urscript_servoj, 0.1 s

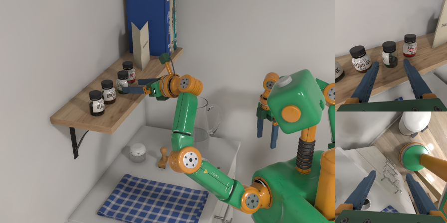R joints 146 18 -126 82 -37 90 137, 348 -97 146, -1 0 -100, -100 2 1, 72. L joints 154 50 -95 77 -114 89 37, 441 360 425, 87 40 -28, 42 -91 0, 58. Torso joints 630. Camera -731 783 1021, 80 -36 -49, -43 -90 -2
servoj([2.5552, 0.3225, -2.1949, 1.4360, -0.6382, 1.5764, 2.3965]) # right
rq_move(27) # right
servoj([2.6871, 0.8781, -1.6622, 1.3407, -1.9838, 1.5511, 0.6431]) # left
rq_move(70) # left
set_torso([0.630])

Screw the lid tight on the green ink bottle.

servoj([2.5547, 0.3225, -2.1953, 1.4374, -0.6394, 1.5740, 2.3969]) # right
servoj([2.7465, 0.8789, -1.6170, 1.4145, -1.9551, 1.6765, 0.6733]) # left
rq_move(38) # left
